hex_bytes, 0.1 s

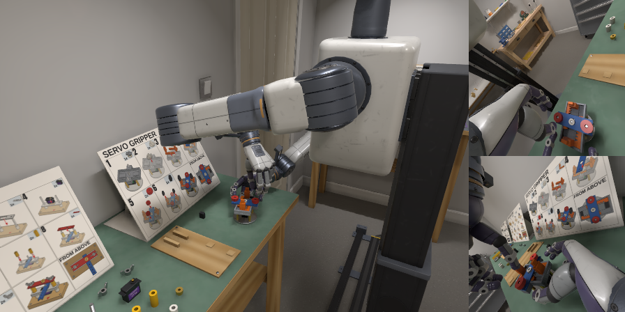R 38 541 907, -22 28 -94, -98 -1 22, 74, tips 15 2 124, 24 91 125, 6 92 125, -10 40 66, -21 39 59. L 63 480 856, 0 100 0, -48 -1 88, 30, tips 15 -24 125, 23 -70 126, 6 -69 125, -10 -41 66, -21 -39 60. Base. Camera 596, 0 39 92, 100 1 0

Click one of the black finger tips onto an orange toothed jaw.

84C80877A8008008003A38008008008008008008008008008008008008008008008058037FA800800800B0B800800800800800800800800800800800800800800800800800800
